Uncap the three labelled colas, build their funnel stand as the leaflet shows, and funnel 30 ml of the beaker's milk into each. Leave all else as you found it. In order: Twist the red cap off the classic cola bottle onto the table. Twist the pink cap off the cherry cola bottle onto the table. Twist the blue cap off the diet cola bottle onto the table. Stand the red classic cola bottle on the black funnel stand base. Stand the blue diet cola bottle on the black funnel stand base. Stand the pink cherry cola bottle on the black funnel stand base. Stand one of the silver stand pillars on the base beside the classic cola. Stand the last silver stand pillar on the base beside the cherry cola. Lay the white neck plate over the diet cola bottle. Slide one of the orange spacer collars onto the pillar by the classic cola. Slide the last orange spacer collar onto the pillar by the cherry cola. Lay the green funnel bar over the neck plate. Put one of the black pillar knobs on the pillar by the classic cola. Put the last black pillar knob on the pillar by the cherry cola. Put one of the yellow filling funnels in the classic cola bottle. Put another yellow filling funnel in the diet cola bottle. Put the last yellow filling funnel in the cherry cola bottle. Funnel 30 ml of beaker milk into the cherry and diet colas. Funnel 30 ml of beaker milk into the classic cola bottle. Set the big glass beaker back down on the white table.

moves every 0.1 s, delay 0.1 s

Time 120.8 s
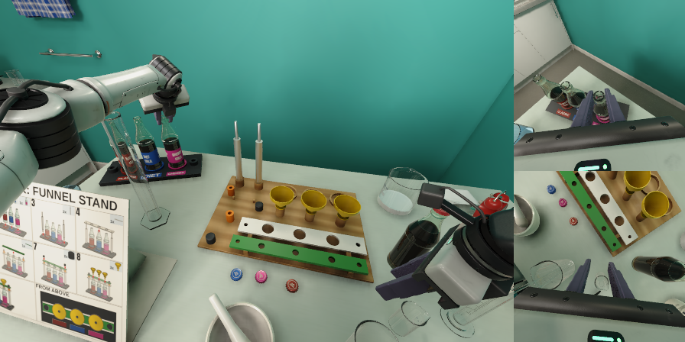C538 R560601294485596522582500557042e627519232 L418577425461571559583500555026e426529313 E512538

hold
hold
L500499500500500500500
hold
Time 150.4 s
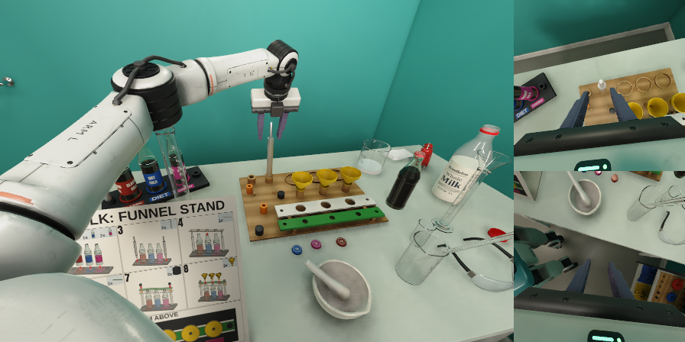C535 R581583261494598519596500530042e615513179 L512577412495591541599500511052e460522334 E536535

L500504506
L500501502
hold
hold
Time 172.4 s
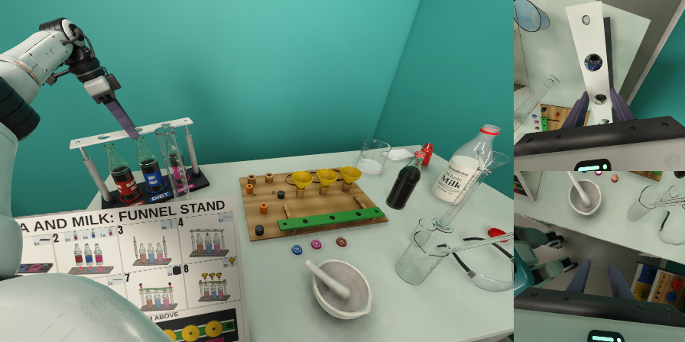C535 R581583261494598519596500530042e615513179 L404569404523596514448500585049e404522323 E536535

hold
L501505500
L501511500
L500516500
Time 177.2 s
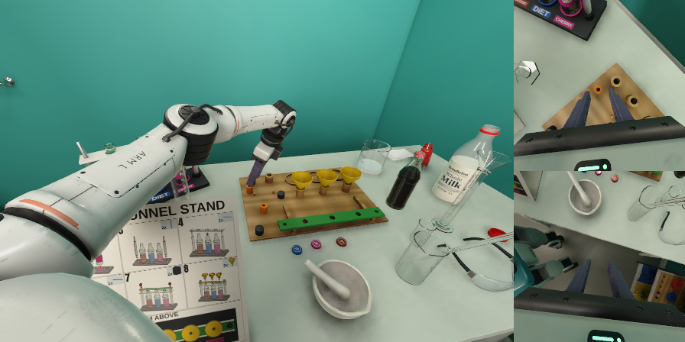C535 R581583261494598519596500530042e615513179 L496614400469594513540500592044e469538333 E536535

L493520502500501501500
L493521502
L494519502500500500500
L496512502
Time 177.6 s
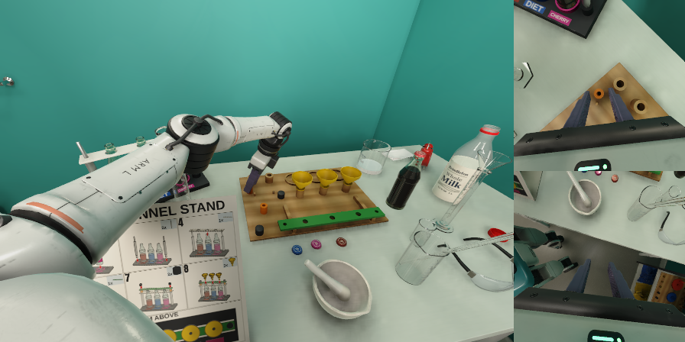C535 R581583261494598519596500530042e615513179 L493622401468594514540500592044e469543333 E536535

L498507501
hold
hold
L501500500500500500473
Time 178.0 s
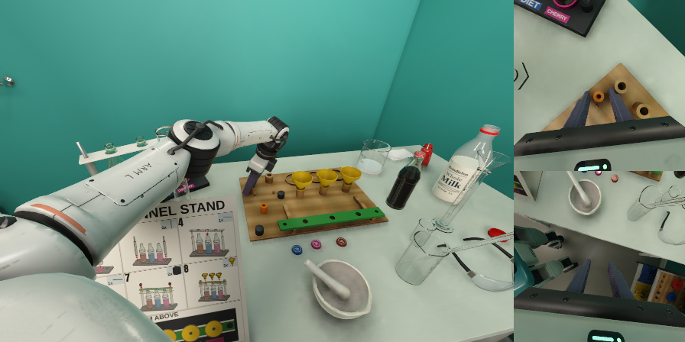C535 R581583261494598519596500530042e615513179 L492624401469594514540500592044e469544333 E536535

hold
L500500500
hold
hold
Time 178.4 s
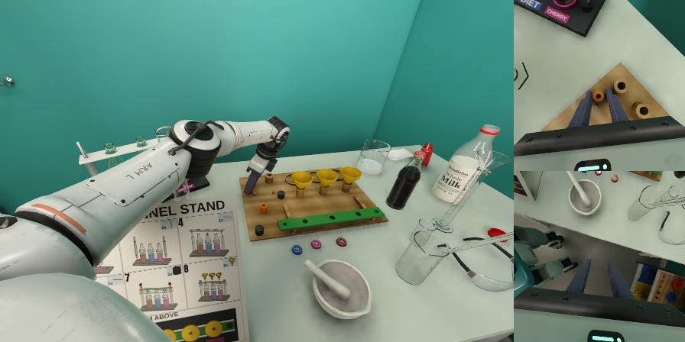C535 R581583261494598519596500530042e615513179 L492624401469594514540500592023e470544333 E536535

hold
hold
hold
L500495500
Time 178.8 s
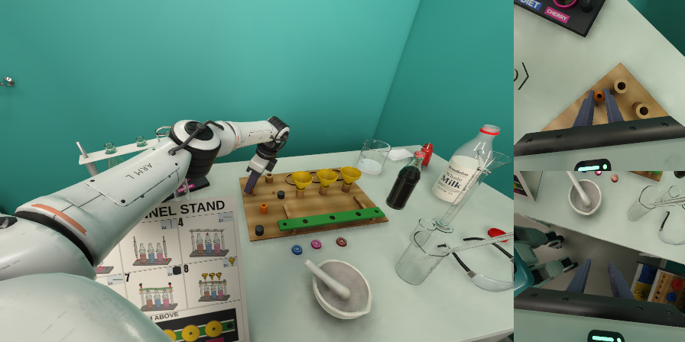C535 R581583261494598519596500530042e615513179 L492624401469594514540500592023e470544333 E536535

L500489500
L498479501
L494469503500499500500
L486459508500497500500
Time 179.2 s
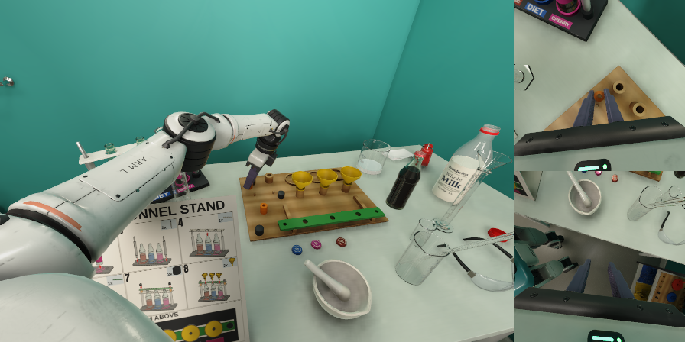C535 R581583261494598519596500530042e615513179 L491615402469594514540500592023e467538334 E536535

L478453513500496500500
L471451515500497500500
L467453514500497501500
L462456511500496501500
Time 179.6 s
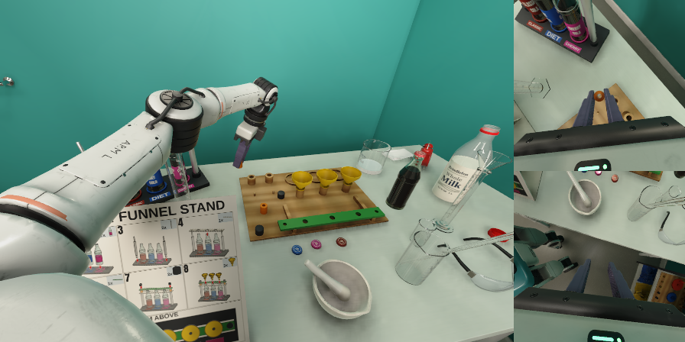C535 R581583261494598519596500530042e615513179 L479594408468594512535500594023e463530335 E536535

L459459509500496500500
L455462506500495500500
L453465502500494501500
L450468498500492501500
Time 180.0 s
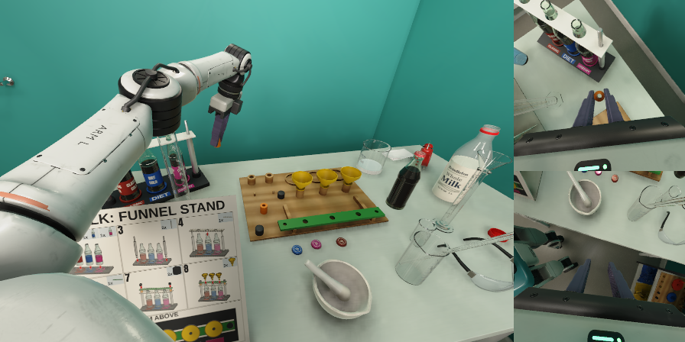C535 R581583261494598519596500530042e615513179 L460577411467594510528500596023e454522335 E536535

L448472495500491500500
L446476492499490500500
L445479490499490501500
L445481488500489501500e466487492
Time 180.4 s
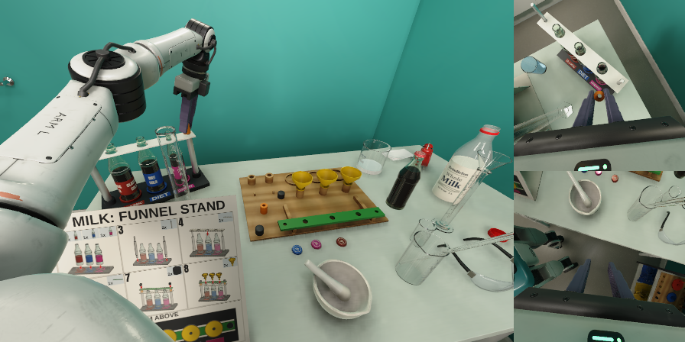C535 R581583261494598519596500530042e615513179 L436566408466594504513500599023e440516334 E536535

L445484485500488500500
L444487483500487500500
L445489482500486501500
L445491480500485501500
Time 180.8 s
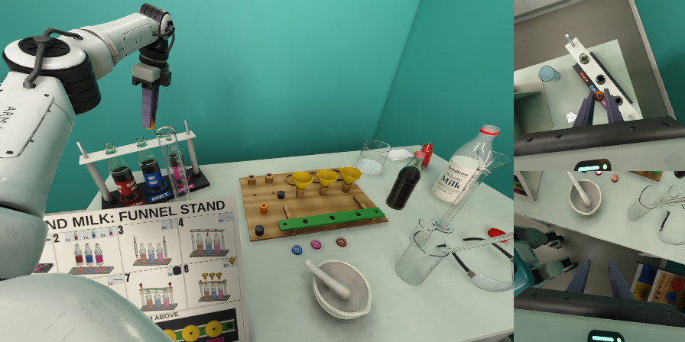C535 R581583261494598519596500530042e615513179 L411560401466594498493500600023e425513330 E536535

L445492478500485500500
L445495478500485500500
L446497477499484501500
L450499477499484501500
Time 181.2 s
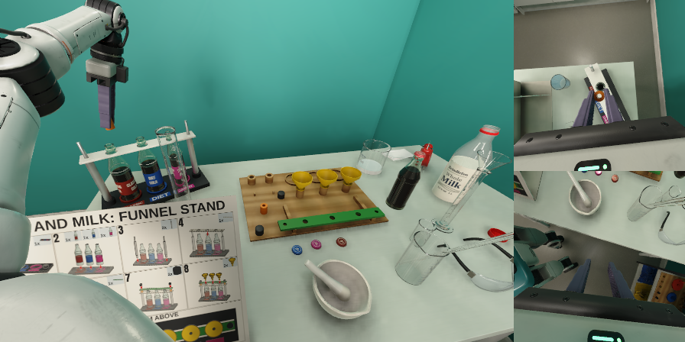C535 R581583261494598519596500530042e616513179 L387557392468594490470500595023e415514327 E536535

L456501479500486501500
L471502486500491501500
L485502493500496501500
L495501498
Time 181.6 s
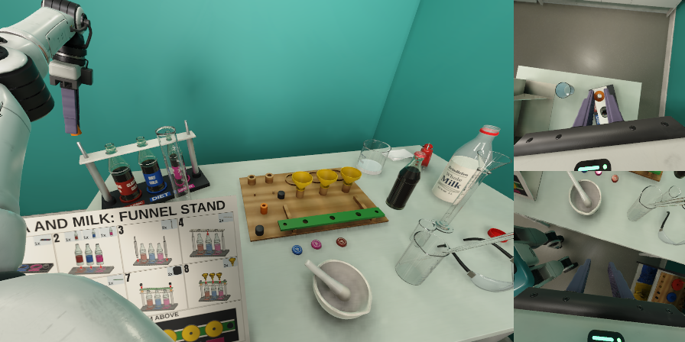C535 R581583261494598519596500530042e615513179 L373558385469594485456500590023e412515326 E536535

L499501500
hold
hold
hold
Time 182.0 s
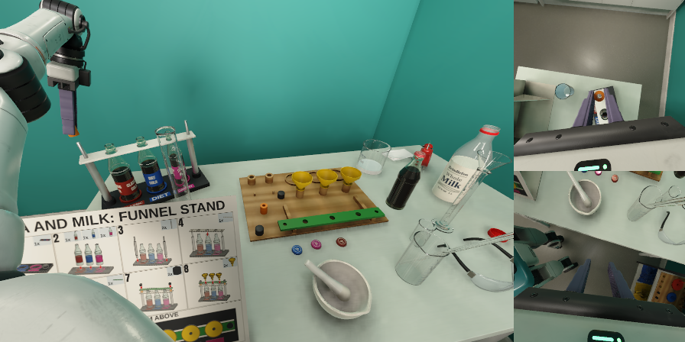C535 R581583261494598519596500530042e615513179 L372558385469594485456500590023e412515325 E536535

L501502500
L501506500
L500509500500499500500
L500511500
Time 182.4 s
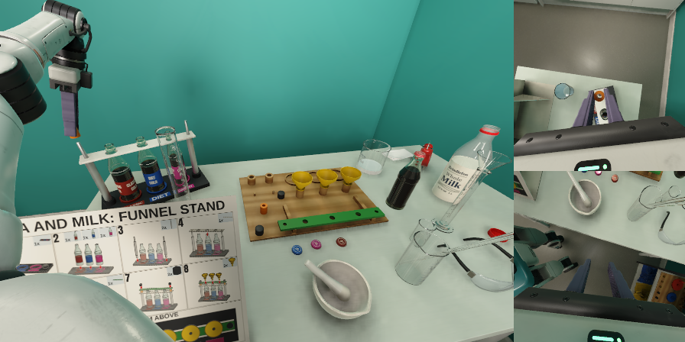C535 R581583261494598519596500530042e615513179 L373561385469594485455500590023e410516325 E536535

L500511500
L500509500
L500506500
L500504500
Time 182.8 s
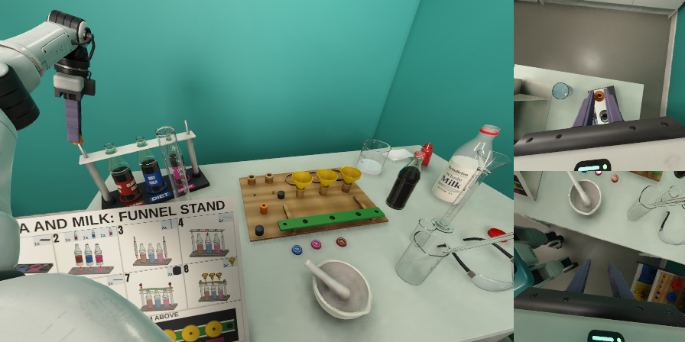C535 R581583261494598519596500530042e615513179 L373565385469594485455500589023e407518323 E536535

hold
L500501500
hold
hold
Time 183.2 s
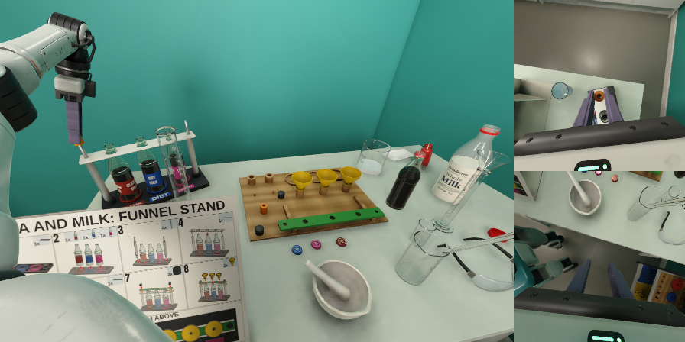C535 R581583261494598519596500530042e615513179 L373565385469594485455500589023e406518323 E536535

L500504500
L500510500
L500515500
L500518500
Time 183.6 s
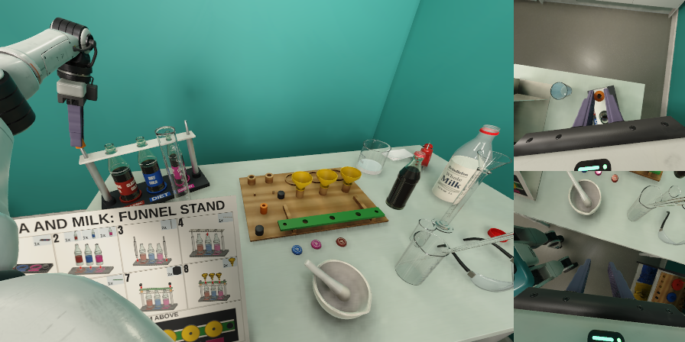C535 R581583261494598519596500530042e615513179 L373569385469594485455500589023e404520323 E536535

L500518500
L500515500
L500511500
L500506500500500500514
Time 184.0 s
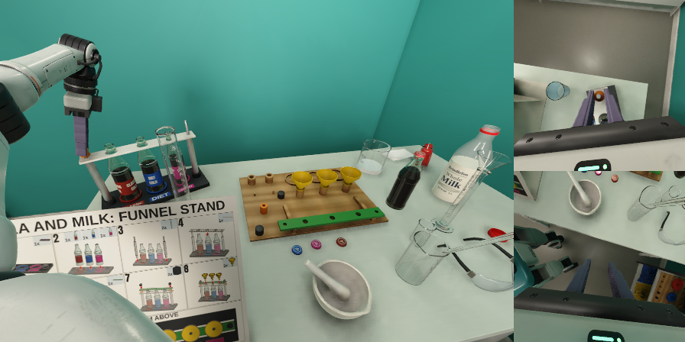C535 R581583261494598519596500530042e615513179 L373576385469594484455500589023e402523322 E536535

L501503500
hold
hold
hold
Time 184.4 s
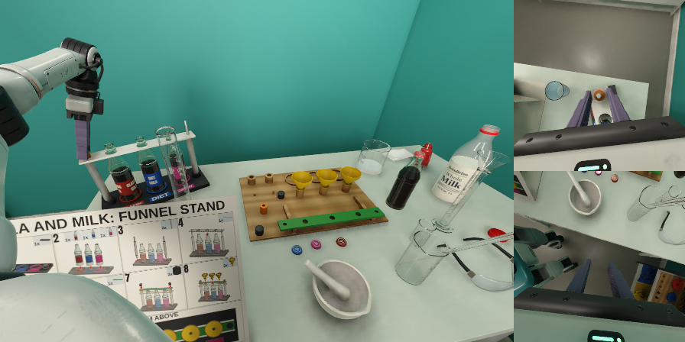C535 R581583261494598519596500530042e615513179 L373577385469594484455500589037e401524321 E536535

hold
hold
L501495501
L503490502
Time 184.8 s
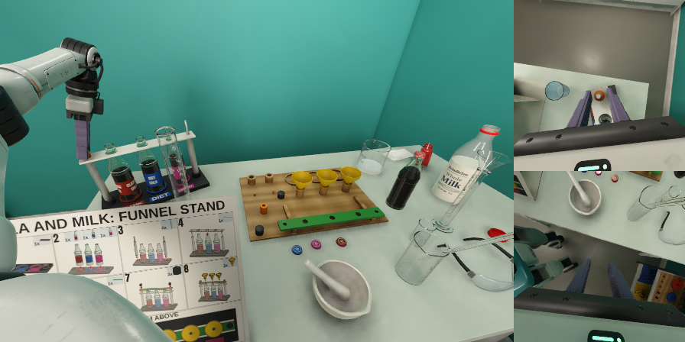C535 R581583261494598519596500530042e615513179 L373576385469594484455500589037e402523322 E536535

L506483503
L509477504
L513476505500501499500
L519481506500503499507
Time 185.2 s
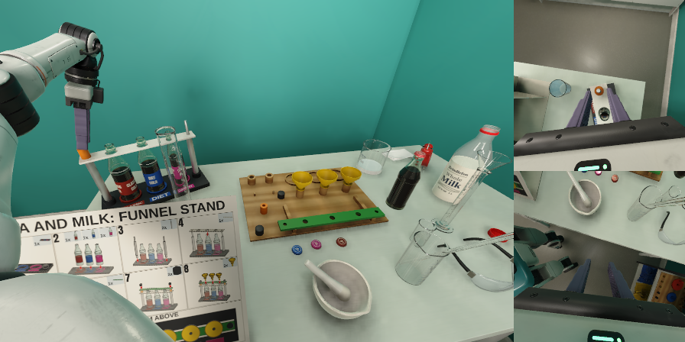C535 R581583261494598519596500530042e615513179 L377567387470594485456500590037e408519324 E536535

L533491508500506500500
L548501510501509499500
L555506509501510499500
L556509507500509499500
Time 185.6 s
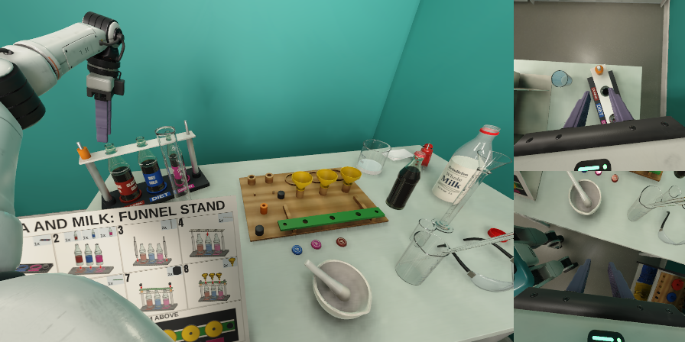C535 R581583261494598519596500530042e615513179 L396566391469594490467499594044e409518324 E536535

L557511505500508498500
L557513504500507498500
L556514502500506499500
L556515501500506499500
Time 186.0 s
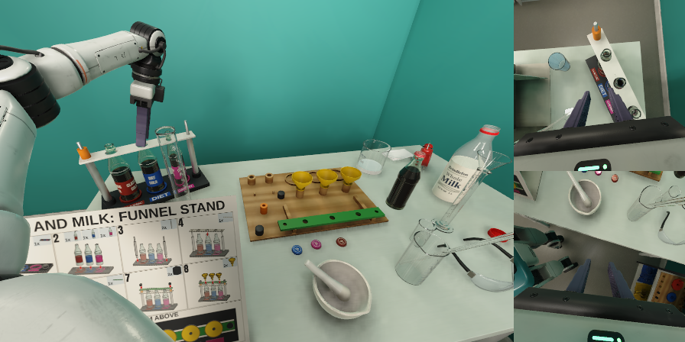C535 R581583261494598519596500530042e615513179 L421571392468595493478500598044e414518328 E536535

L556516500500505499500
L555517498500504499500
L555518496500504499500
L554519495500503500500
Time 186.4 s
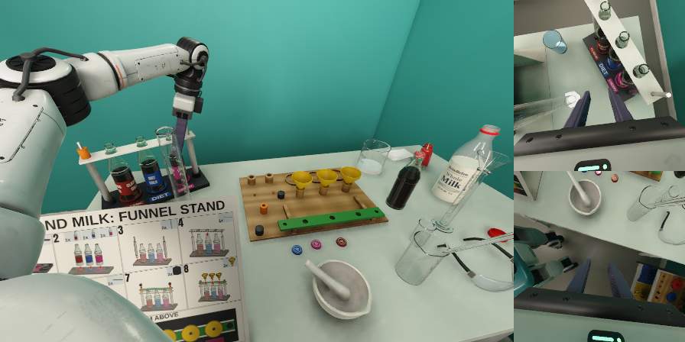C535 R581583261494598519596500530042e615513179 L446579391468595495485500599044e425519332 E536535

L553521494500502500500
L552522492500502500500
L552523491e535503506
L551524490500501500500e537506505
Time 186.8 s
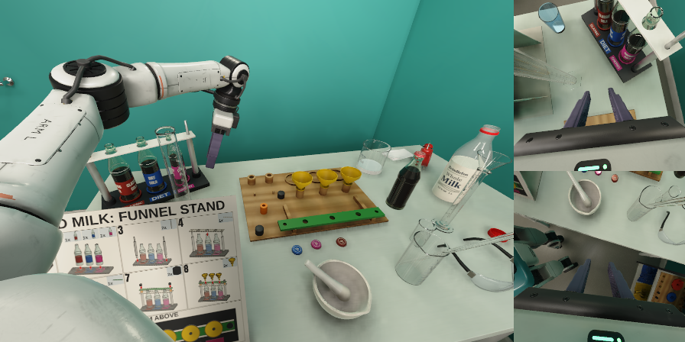C535 R581583261494598519596500530042e615513179 L469588387467594496488500599044e440521335 E536535

L550525489500500500500e538510504
L549527489500500500500
L548528488500500500500
L547529487
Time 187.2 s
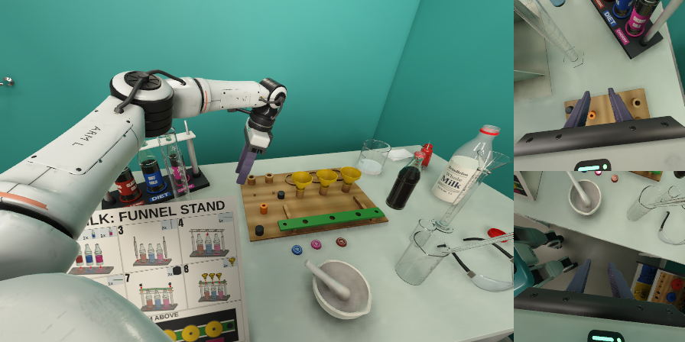C535 R581583261494598519596500530042e615513179 L491600381466594496488500599044e458527335 E536535

L544529488500500500500
L538527490
L525519493
L512510497501501499500
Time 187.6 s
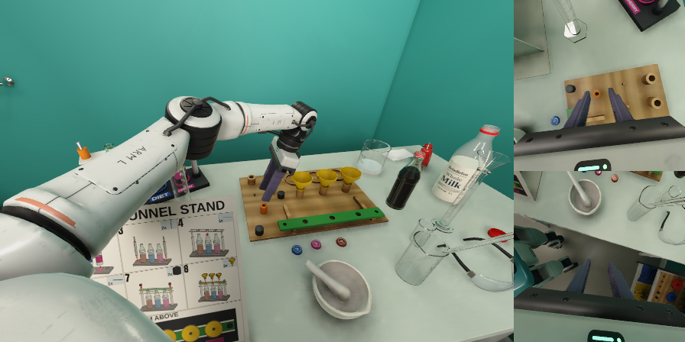C535 R581583261494598519596500530042e615513179 L507612376466594495488500599044e474535332 E536535

L504504500
hold
L500500500
hold
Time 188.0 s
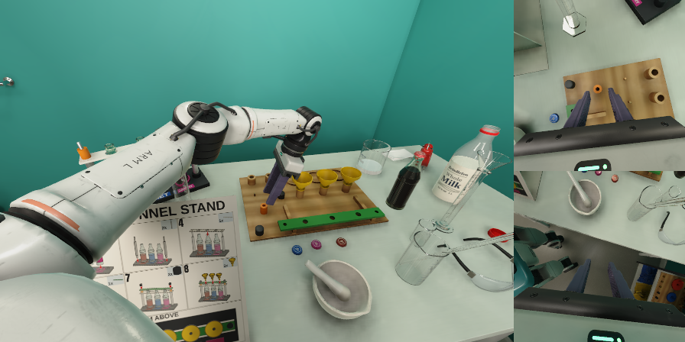C535 R581583261494598519596500530042e615513179 L508613376466594496488500599044e474535332 E536535

hold
L498503500
L497508499
L495515498499500501500
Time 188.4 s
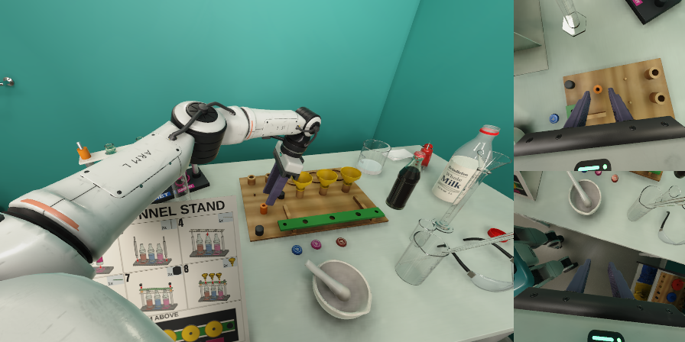C535 R581583261494598519596500530042e615513179 L507614376466594496488500599044e473536332 E536535

L493520497
L493521498
L493518499
L496512500
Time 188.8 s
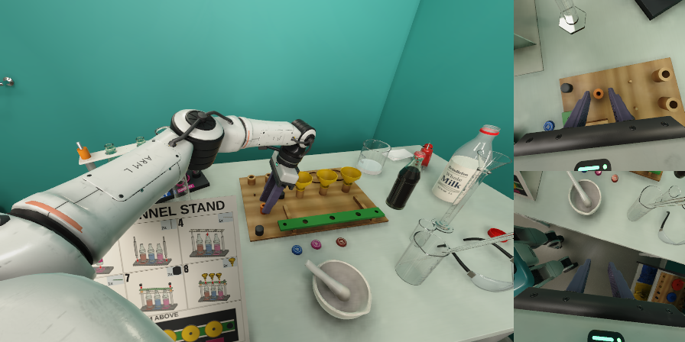C535 R581583261494598519596500530042e615513179 L505623375466594496488500599044e471540333 E536535

L498506500
L499502500
hold
hold
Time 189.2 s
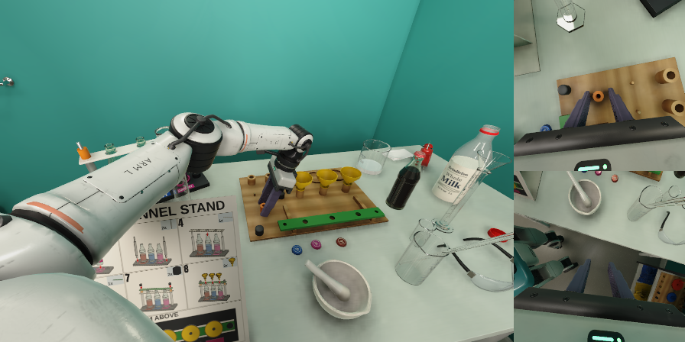C535 R581583261494598519596500530042e615513179 L504625375466594496488500599044e471541333 E536535

L501499500500501500473
hold
L500500500
hold
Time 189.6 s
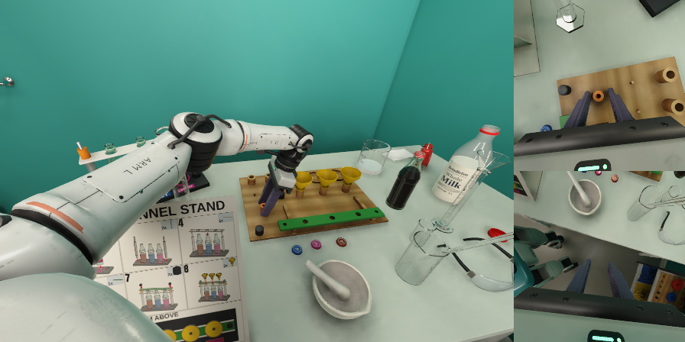C535 R581583261494598519596500530042e615513179 L504624375465594496489500599023e471540333 E536535

hold
hold
hold
hold
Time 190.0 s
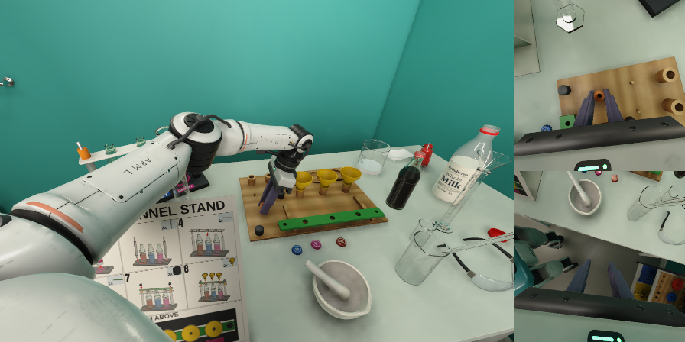C535 R581583261494598519596500530042e615513179 L504624375465594496489500599023e471540333 E536535

hold
L500496500
L500490500
L498482502
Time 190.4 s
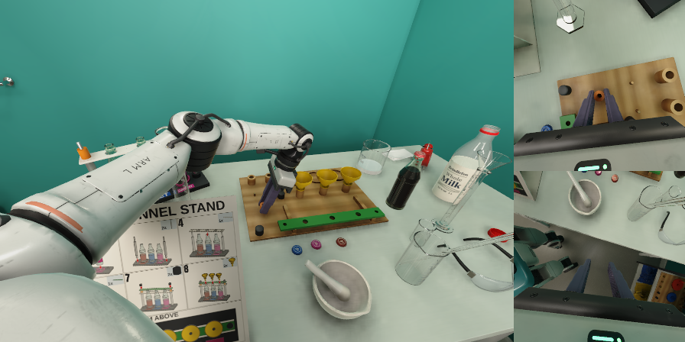C535 R581583261494598519596500530042e615513179 L504622375466594496489500599023e470539333 E536535

L493475505500502500500
L483467513500507500500
L474463522500511500500
L469461526499513500500
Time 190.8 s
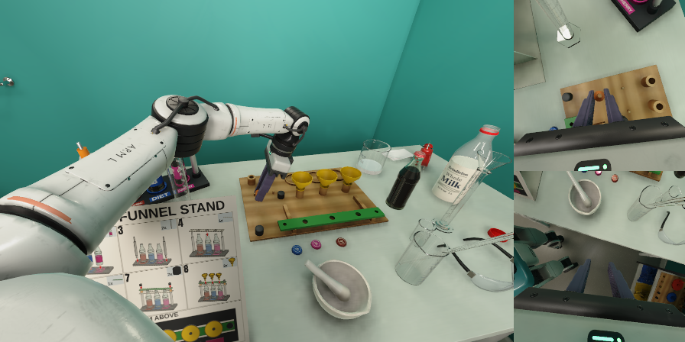C535 R581583261494598519596500530042e615513179 L497609381466594500499500600023e463531335 E536535

L468460528499515500500
L468460529500517500500
L468461529501518501500
L467462529500519501500
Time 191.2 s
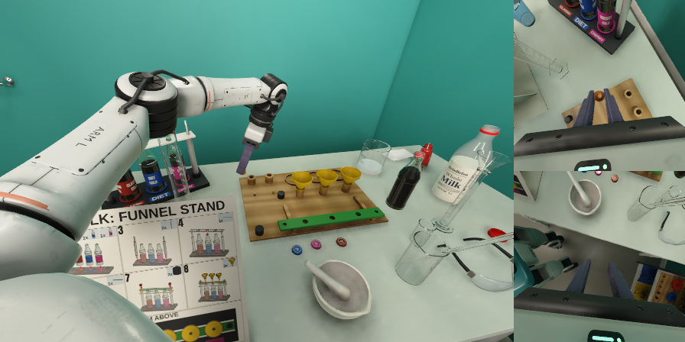C535 R581583261494598519596500530042e615513179 L483591394467594508524500597023e453523335 E536535

L466462530500521500500
L465464530500522500500
L464466529500522500500
L463467529500522500500
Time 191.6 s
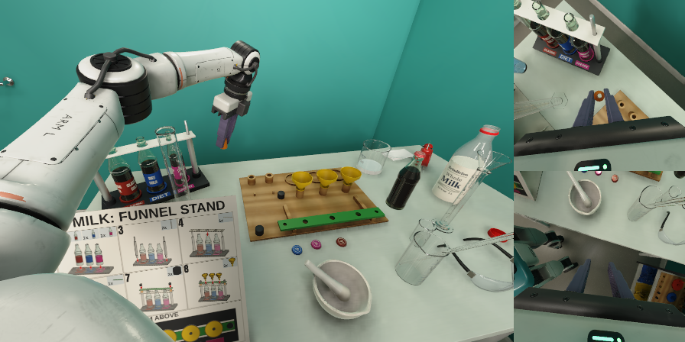C535 R581583261494598519596500530042e615513179 L468575407472594518554501584023e444517334 E536535

L461469528501523501500
L458472527501523501500
L458474526500523500500
L460479524500521500500
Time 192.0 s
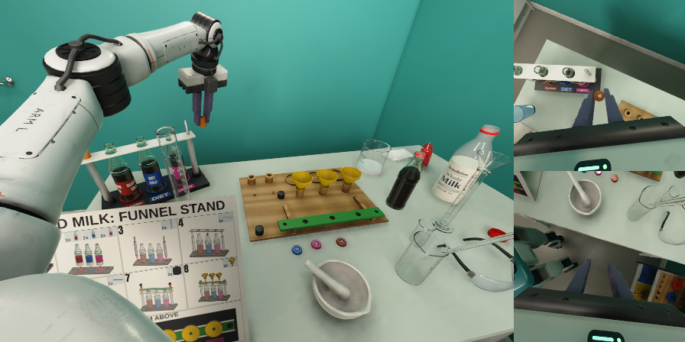C535 R581583261494598519596500530042e616513179 L450562420480594526579500561023e438515333 E536535

L464486520501518501500
L476494512501512501500
L489499506500506501500
L497501503
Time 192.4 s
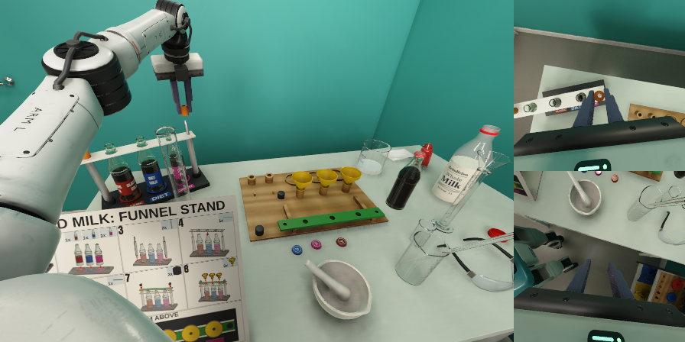C535 R581583261494598519596500530042e616513179 L438558425485594530589500545023e440515333 E536535

hold
hold
hold
hold
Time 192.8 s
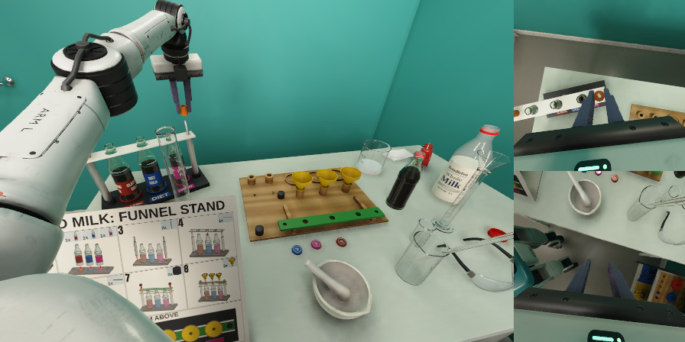C535 R581583261494598519596500530042e615513179 L438559426485594530590501544023e441515333 E536535

hold
L500503499
L500506498
L499508498
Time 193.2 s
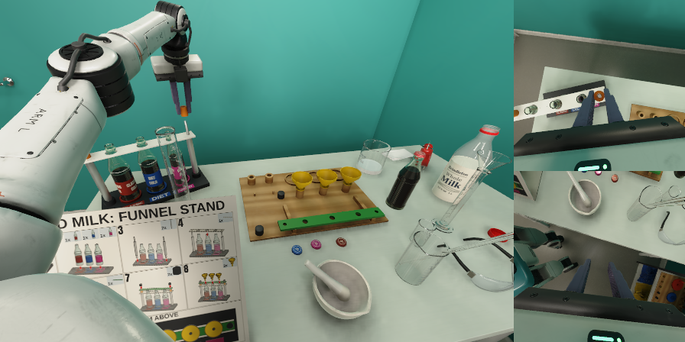C535 R581583261494598519596500530042e615513179 L438560425484594530590501544023e437515333 E536535

L499510499
L500510499
L500509499
L500506500
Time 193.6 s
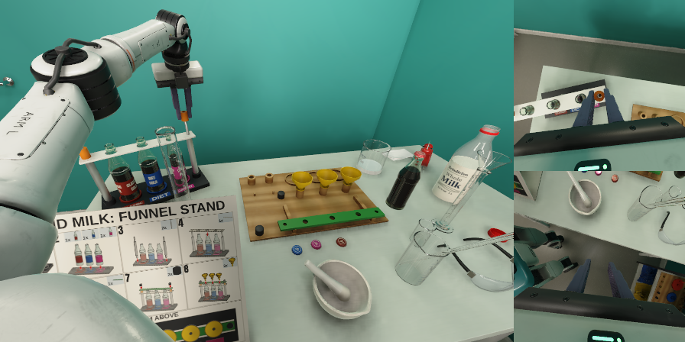C535 R581583261494598519596500530042e615513179 L438564425484594530590501544023e433517333 E536535

L500505500
hold
hold
hold
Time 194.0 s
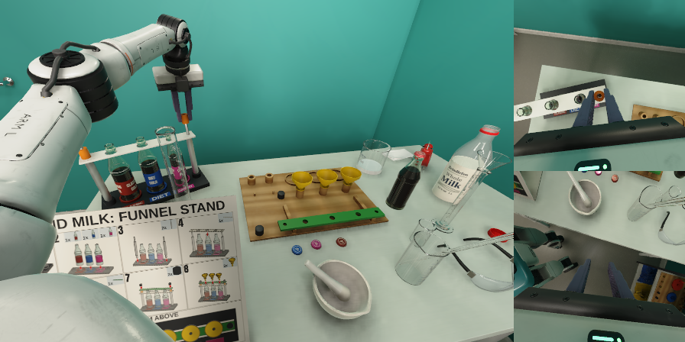C535 R581583261494598519596500530042e615513179 L438565425485594530590501544023e432517333 E536535

L500504500
L500510500
L500515500
L499518500
